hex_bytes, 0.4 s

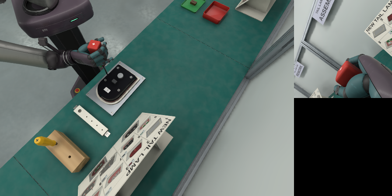R -174 482 436, 77 -13 63, 62 -11 -78, 11, tips 18 29 125, 24 63 120, 5 48 112, -13 47 110, -34 89 109. Base. Camera 753, 0 92 39, 100 0 0

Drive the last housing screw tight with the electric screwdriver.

7DD82078D7CE7F17E2FFF800800800800800800800800800800800800800800800800800800
